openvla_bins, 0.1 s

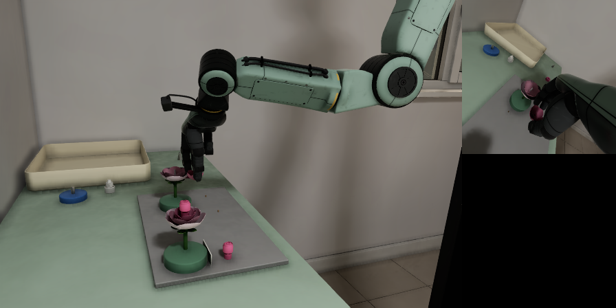R -86 37 817, -2 96 27, -30 -26 92, 37, tips 20 28 149, 31 83 150, 8 84 150, -14 49 78. Camera 387, 2 -96 -26

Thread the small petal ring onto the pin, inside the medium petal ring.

117 120 137 128 136 129 78 128 128 128 128 128 128 128 128 128 128 128 128
